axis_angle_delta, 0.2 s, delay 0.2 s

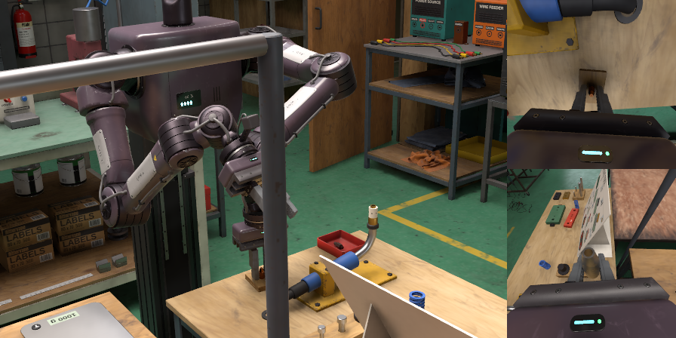R 658 -161 276, 80 9 -59, 10 -99 0, 25. L 427 -48 26, 0 0 -100, -19 -98 0, 18. Base. Camera 1532 -836 756, -77 54 -34, 59 81 -4

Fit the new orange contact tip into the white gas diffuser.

right position: 0.0 0.0 0.0; gripper: 0.0
left position: 0.1 0.0 0.1; rotation: -0.68 -0.61 0.40 0.1; gripper: 0.0
base: 0.0 0.0 0.0
